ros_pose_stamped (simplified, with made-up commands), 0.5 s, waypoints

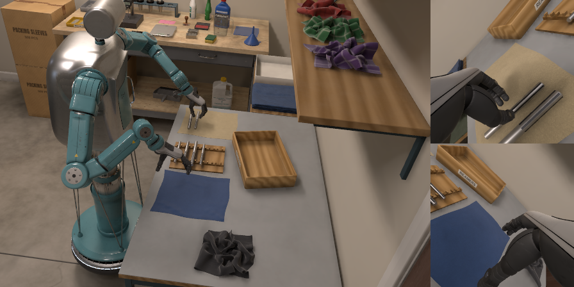R 358 -309 970, 0 0 -100, 100 0 0, 96, tips 15 -12 123, 21 106 124, 4 106 125. L 445 296 841, 0 0 -100, -99 15 0, 20, tips 15 -29 124, 21 -64 126, 4 -64 125. Base. Camera 446 -1463 1960, 5 80 -59, 100 -2 6
right_pose: {position: {x: 0.3582, y: -0.3094, z: 0.9699}, orientation: {x: 0.707, y: 0.707, z: 0.000, w: 0.000}}
right_gripper: {position: 0.0960}
right_thumb: {thumb_x: 0.0150, thumb_y: -0.0120, thumb_z: 0.1231}
right_index: {index_x: 0.0212, index_y: 0.1056, index_z: 0.1243}
right_middle: {middle_x: 0.0040, middle_y: 0.1063, middle_z: 0.1253}
left_pose: {position: {x: 0.4448, y: 0.2956, z: 0.8413}, orientation: {x: 0.654, y: -0.757, z: -0.002, w: 0.001}}
left_gripper: {position: 0.0195}
left_thumb: {thumb_x: 0.0150, thumb_y: -0.0295, thumb_z: 0.1243}
left_index: {index_x: 0.0208, index_y: -0.0641, index_z: 0.1258}
left_middle: {middle_x: 0.0042, middle_y: -0.0639, middle_z: 0.1251}
base: {forward: 0.0000, left: 0.0000, turn_left: 0.000}

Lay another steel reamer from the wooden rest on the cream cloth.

left_pose: {position: {x: 0.4490, y: 0.2576, z: 0.8717}, orientation: {x: 0.660, y: -0.751, z: -0.002, w: 0.001}}
left_gripper: {position: 0.0200}
left_thumb: {thumb_x: 0.0150, thumb_y: -0.0288, thumb_z: 0.1245}
left_index: {index_x: 0.0208, index_y: -0.0640, index_z: 0.1258}
left_middle: {middle_x: 0.0042, middle_y: -0.0641, middle_z: 0.1258}
